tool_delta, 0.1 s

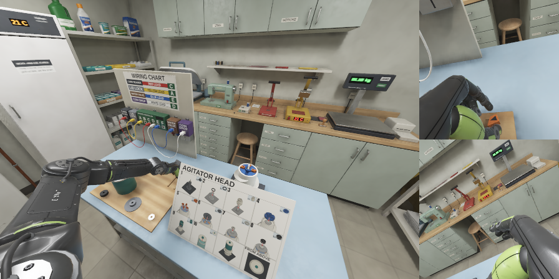R 505 181 143, -60 38 70, 77 4 63, 96, tips 15 -12 123, 21 106 124, 4 106 125, -13 107 122, -28 104 102. L -152 615 570, 36 93 -4, -12 0 -99, 13, tips 15 -27 124, 16 -67 125, 7 -44 74, -10 -40 66, -21 -39 60. Base. Camera 650, 0 53 85, 100 0 0

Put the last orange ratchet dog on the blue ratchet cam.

R500500500500500500500 L498500507500500500499t500500500i499500500m500500500r500500500l500500500 B500500500
